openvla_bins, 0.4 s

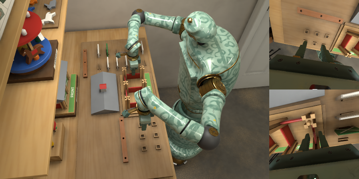R -11 -113 1454, 0 61 79, -17 -78 60, 30. L 40 161 1116, 0 61 80, -11 -79 60, 46. Base. Camera 1193, 0 -60 -80

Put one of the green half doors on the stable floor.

129 108 113 129 94 84 69 128 128 128 128 128 128 108 128 128 128
